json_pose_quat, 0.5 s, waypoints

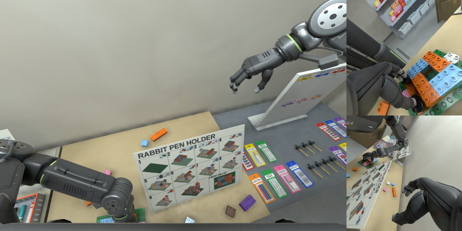R 448 -219 423, 0 0 -100, 6 100 0, 51, tips 13 8 105, 20 71 105, 6 71 105, -8 34 55, -18 33 50. L 116 157 62, 8 1 -100, 98 17 8, 51, tips 12 -8 105, 20 -71 105, 5 -71 105, -8 -34 55, -18 -33 50. Base. Head 0 52. Camera 128 -1 702, 62 0 -78, 0 -100 0
{"right": {"position": [0.448, -0.219, 0.423], "rotation": [0.000, 0.032, 0.999, 0.002], "gripper": 0.051, "thumb": [0.013, 0.008, 0.105], "index": [0.020, 0.071, 0.105], "middle": [0.006, 0.071, 0.105], "ring": [-0.008, 0.034, 0.055], "little": [-0.018, 0.033, 0.050]}, "left": {"position": [0.116, 0.157, 0.062], "rotation": [0.027, 0.645, 0.763, 0.031], "gripper": 0.051, "thumb": [0.012, -0.008, 0.105], "index": [0.020, -0.071, 0.105], "middle": [0.005, -0.071, 0.105], "ring": [-0.008, -0.034, 0.055], "little": [-0.018, -0.033, 0.050]}, "base": [0.000, 0.000, 0.000], "head": [0.000, 0.900]}

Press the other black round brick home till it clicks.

{"right": {"position": [0.449, -0.219, 0.423], "rotation": [-0.001, 0.036, 0.999, -0.005], "gripper": 0.052, "index": [0.020, 0.072, 0.105], "ring": [-0.008, 0.034, 0.056], "little": [-0.018, 0.033, 0.049]}, "left": {"position": [0.117, 0.157, 0.050], "rotation": [0.028, 0.644, 0.764, 0.031], "gripper": 0.052, "index": [0.019, -0.073, 0.105], "middle": [0.005, -0.072, 0.106], "ring": [-0.008, -0.035, 0.054], "little": [-0.017, -0.032, 0.049]}, "base": [0.000, 0.000, 0.001], "head": [0.003, 0.903]}
